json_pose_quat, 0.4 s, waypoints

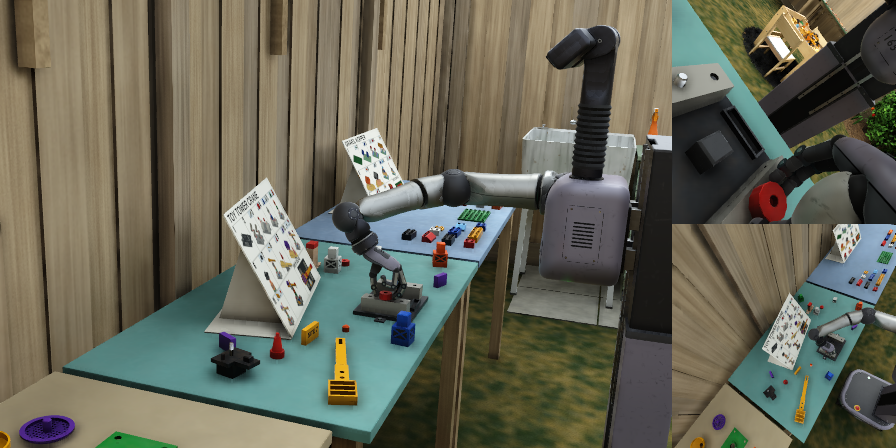R 461 14 56, 0 0 -100, -100 -9 0, 30, tips 13 17 104, 20 60 105, 5 59 106, -8 34 55. Base. Camera 70 1680 651, 29 -93 -25, -95 -31 4
{"arm": {"position": [0.461, 0.014, 0.056], "rotation": [0.000, -0.739, 0.674, 0.001], "gripper": 0.030, "thumb": [0.013, 0.017, 0.104], "index": [0.020, 0.060, 0.105], "middle": [0.005, 0.059, 0.106], "ring": [-0.008, 0.034, 0.055]}, "base": [0.000, 0.000, 0.000]}

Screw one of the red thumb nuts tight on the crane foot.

{"arm": {"position": [0.462, 0.013, 0.056], "rotation": [0.002, -0.774, 0.633, -0.002], "gripper": 0.010, "thumb": [0.013, 0.024, 0.104], "index": [0.020, 0.054, 0.105], "middle": [0.005, 0.054, 0.105]}}
